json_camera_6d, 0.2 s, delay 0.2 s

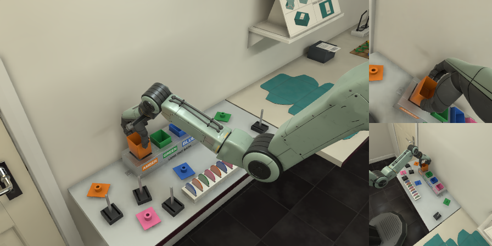R -166 54 1081, 4 76 65, -67 -47 58, 61, tips 20 15 149, 30 96 150, 8 96 150, -13 52 67. Base. Camera 843, -4 -79 -62
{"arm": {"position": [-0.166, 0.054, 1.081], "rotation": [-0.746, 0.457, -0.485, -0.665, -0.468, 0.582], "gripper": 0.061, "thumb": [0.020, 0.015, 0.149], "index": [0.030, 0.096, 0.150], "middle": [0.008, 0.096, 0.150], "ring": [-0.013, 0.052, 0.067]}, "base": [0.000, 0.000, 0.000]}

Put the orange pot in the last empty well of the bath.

{"arm": {"position": [-0.167, 0.060, 1.085], "rotation": [-0.751, 0.446, -0.487, -0.660, -0.474, 0.583], "gripper": 0.047, "thumb": [0.020, 0.029, 0.148], "index": [0.030, 0.090, 0.149], "middle": [0.008, 0.089, 0.149], "ring": [-0.013, 0.052, 0.068]}, "base": [0.000, 0.000, 0.000]}
